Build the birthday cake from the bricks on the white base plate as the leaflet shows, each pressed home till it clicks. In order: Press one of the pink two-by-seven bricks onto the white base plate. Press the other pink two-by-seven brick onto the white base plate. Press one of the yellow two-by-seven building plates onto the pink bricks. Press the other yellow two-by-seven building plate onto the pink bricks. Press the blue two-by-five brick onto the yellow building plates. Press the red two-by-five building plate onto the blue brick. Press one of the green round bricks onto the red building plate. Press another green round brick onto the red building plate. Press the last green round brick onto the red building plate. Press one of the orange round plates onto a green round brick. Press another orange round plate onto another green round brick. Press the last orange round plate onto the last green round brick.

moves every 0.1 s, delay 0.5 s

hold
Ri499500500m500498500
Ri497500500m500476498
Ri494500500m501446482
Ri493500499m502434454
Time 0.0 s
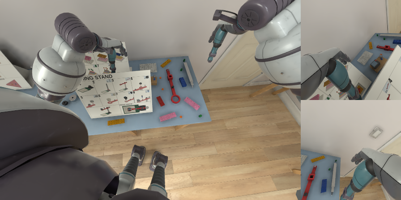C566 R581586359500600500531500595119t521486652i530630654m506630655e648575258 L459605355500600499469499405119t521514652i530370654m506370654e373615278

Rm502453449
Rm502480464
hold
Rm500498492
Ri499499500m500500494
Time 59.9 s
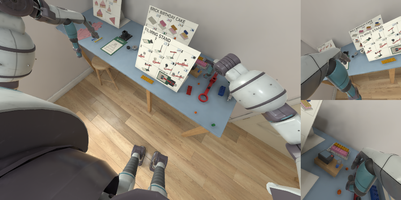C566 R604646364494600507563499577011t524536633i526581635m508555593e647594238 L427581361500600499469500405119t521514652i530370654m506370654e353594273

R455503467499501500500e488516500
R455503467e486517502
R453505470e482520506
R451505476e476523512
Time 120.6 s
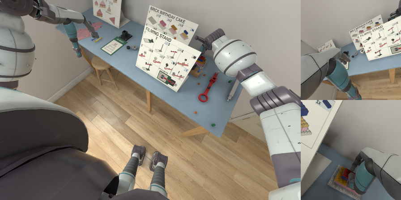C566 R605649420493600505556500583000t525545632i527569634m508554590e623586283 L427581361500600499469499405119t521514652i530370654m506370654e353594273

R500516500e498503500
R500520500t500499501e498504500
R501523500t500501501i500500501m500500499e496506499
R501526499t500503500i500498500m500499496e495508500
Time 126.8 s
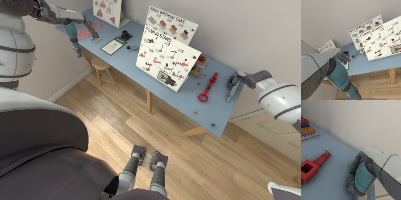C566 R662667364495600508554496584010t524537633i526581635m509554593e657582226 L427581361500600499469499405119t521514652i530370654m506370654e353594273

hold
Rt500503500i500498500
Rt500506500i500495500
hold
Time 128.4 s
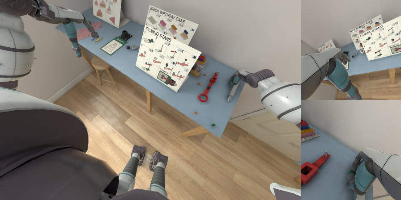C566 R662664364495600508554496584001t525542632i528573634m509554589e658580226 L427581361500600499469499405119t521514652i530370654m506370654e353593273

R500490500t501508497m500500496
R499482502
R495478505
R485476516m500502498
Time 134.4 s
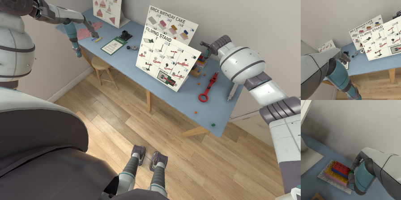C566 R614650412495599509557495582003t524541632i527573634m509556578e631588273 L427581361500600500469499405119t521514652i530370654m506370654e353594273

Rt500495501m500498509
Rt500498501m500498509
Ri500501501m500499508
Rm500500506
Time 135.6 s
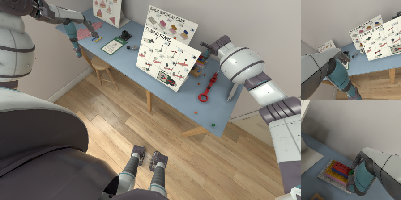C566 R614650412495599509557495582011t524536634i526581635m509554592e631588273 L427581361500600499469499405119t521514652i530370654m506370654e353594273

R499495453500493500500e530497459
R499499445499491500500e532494452
R498500443499491501500e530493451
R497503442499491501500e528492450
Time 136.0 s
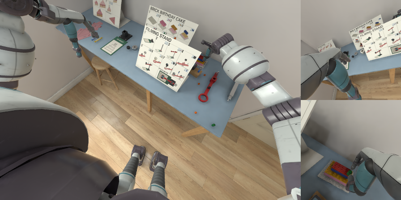C566 R614646408495600508555495583011t524536634i526581635m509554593e635587270 L427581361500600499469499405119t521514652i530370654m506370654e353594273

R498504442499491501500e526490450
R498503443499490501500e523487450
R498504443499490501500e521484450
R498504443499491501500e519481451
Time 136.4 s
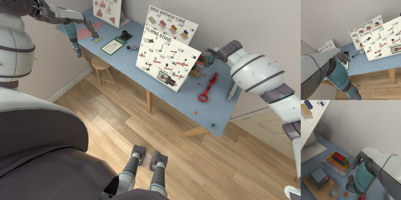C566 R614644388496600509546494589011t524536634i526581635m509554593e647585251 L427581361500600500469500405119t521514652i530370654m506370654e353594273

R498505442498491501500
R498505442498491501500
R498505442499491502500
R499505442499491502500
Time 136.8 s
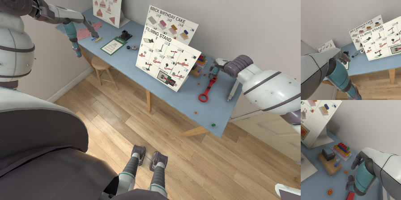C566 R613645364495600508533494594011t524536634i526581635m509554593e657580230 L427581361500600500469500405119t521514652i530370654m506370654e353594273

R499505442499490501500
R498505442499490501500
R498505443499491501500
R498505443499491501500
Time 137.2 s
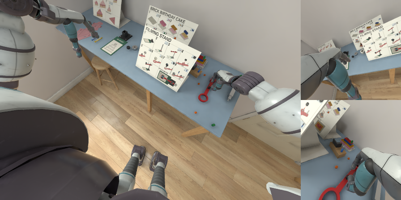C566 R612647340494600507521495598011t524536634i526581635m509554593e663572209 L427581361500600499469499405119t521514652i530370654m506370654e353594273

R498505442499491501500
R499505442499491501500
R499506442500491501500
R499509446500491501500
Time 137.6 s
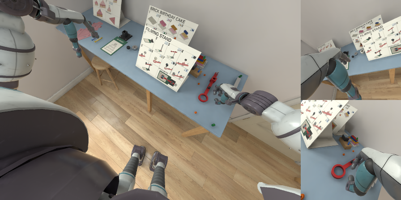C566 R611649316493600505508495600011t524536634i526581635m509554593e666558191 L427581361500600499469500405119t521514652i530370654m506370654e353594273

R498513452499492501500
R499517468499495501500
R500518483499498501500
R500512494499499501500
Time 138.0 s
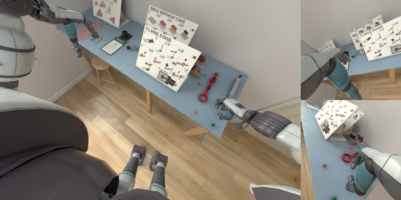C566 R610650295492600505497495600011t524536634i526581635m509554593e666546180 L427581361500600499469499405119t521514652i530370654m506370654e353594273

hold
hold
hold
R495503503
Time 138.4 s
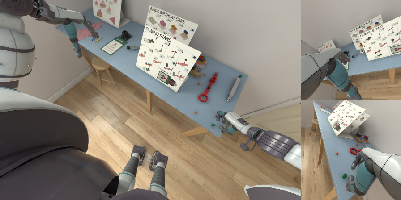C566 R610656278491600504488495599011t524536634i526581635m509554593e665534172 L427581361500600499469499405119t521514652i530370654m506370654e353594273

R491507505
R492510505
R498510502
R500510500
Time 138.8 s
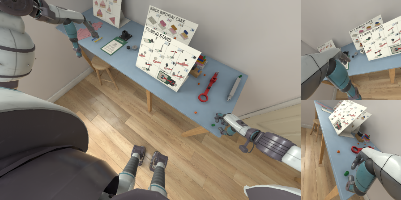C566 R610657278491600503487495599011t524536634i526581635m509554593e665535172 L427581361500600499469499405119t521514652i530370654m506370654e353594273

R500510499
R500510500
R500510500
R500508500
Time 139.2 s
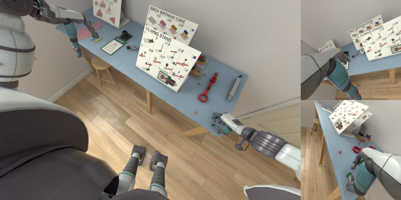C566 R607661279491599503487496599011t524536634i526581635m509554593e666540174 L427581361500600499469499405119t521514652i530370654m506370654e353594273

R500506500
R500503500
hold
hold
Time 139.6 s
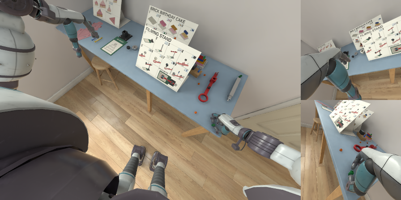C566 R607665279491599503487495599011t524536634i526581635m509554593e666543175 L427581361500600499469499405119t521514652i530370654m506370654e353594273

R500496500
R500492500
R500493500
hold
hold
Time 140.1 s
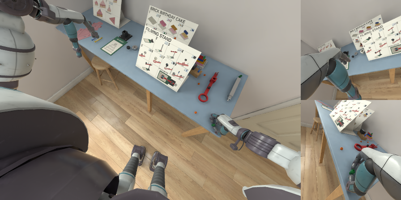C566 R607667279491600503487495599010t524536633i526581635m509554593e666544175 L427581361500600499469499405119t521514652i530370654m506370654e353594273

hold
Rt500503500i500496500
Rt500504500i500495500
Ri500495500
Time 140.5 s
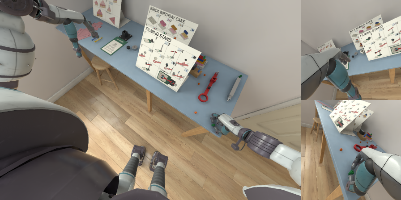C566 R607664279491600503487495599011t524536634i526581635m509554593e666542175 L427581361500600499469499405119t521514652i530370654m506370654e353594273

Rt500503500i501495500
Ri501495500
Rt500503500i501495500
Rt500500499i500498499m500500499
Rt501504497i501496497m500500497
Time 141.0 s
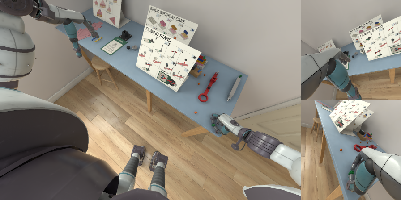C566 R607664279491599503487495599005t524539634i526576636m509554593e666542175 L427581361500600499469499405119t521514652i530370654m506370654e353594273

Rt501507495i501493495m500499496
Rt501508496m500500496
Rt501509497i501492497m500500496
Rm500500496
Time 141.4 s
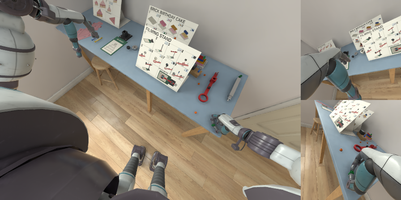C566 R607664279491599503487495599002t524540634i527573636m509554593e666542175 L427581361500600499469499405119t521514652i530370654m506370654e353594273

Rm500500496
Rm500500496
hold
R500497500m500500496
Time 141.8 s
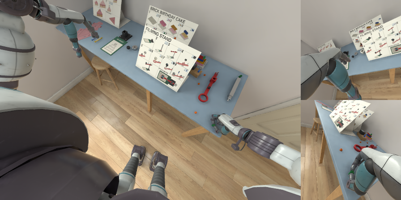C566 R607664279491599503487495599001t524541632i527572635m509554588e666542175 L427581361500600499469499405119t521514652i530370654m506370654e353594273

R500493500
R500486500
R500478500m500502498
R501468504
